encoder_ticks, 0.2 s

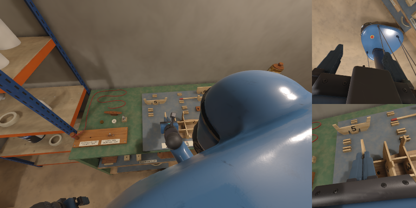R joints 6 -41 141 -28 -53 -145, 343 -328 1055, 68 -45 -57, -55 -83 0, 5. L joints 19 -22 137 0 -115 -19, 270 281 985, 0 0 -100, 0 -100 0, 94. Torso joints 796. Base. Head -38 53. Camera 88 -46 1714, 48 -37 -80, -62 -79 0
2117,1586,3657,1727,1449,395,5,2263,1795,3605,2048,745,1834,94,796,0,0,2048,1616,2650

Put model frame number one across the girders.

2121,1584,3648,1728,1461,390,0,2263,1795,3605,2048,745,1834,94,796,0,0,2048,1616,2650
